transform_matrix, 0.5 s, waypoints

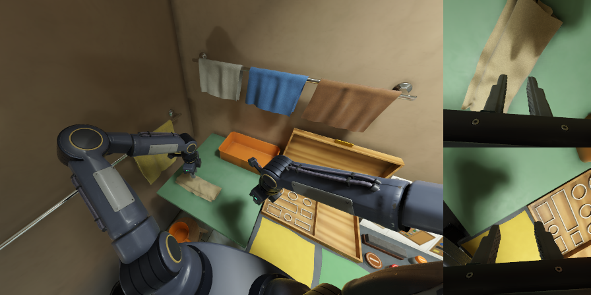R 349 -57 201, 19 3 -98, 78 -62 13, 45. L 449 276 92, 3 0 -100, 99 13 3, 26. Base. Head 15 45. Camera 51 22 736, 68 18 -71, 26 -97 0
right matrix: 0.601 0.777 0.189 0.349 0.787 -0.616 0.028 -0.057 0.138 0.132 -0.982 0.201; gripper: 0.045
left matrix: -0.134 0.991 0.031 0.449 0.991 0.134 -0.001 0.276 -0.005 0.031 -1.000 0.092; gripper: 0.026
base: 0.000 0.000 0.000
head: 0.260 0.787

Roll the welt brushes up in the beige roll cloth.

right matrix: 0.833 0.540 0.121 0.351 0.533 -0.841 0.091 0.007 0.151 -0.011 -0.988 0.163
left matrix: -0.455 0.891 0.003 0.445 0.891 0.455 0.001 0.307 -0.001 0.003 -1.000 0.093; gripper: 0.030
head: 0.263 0.786
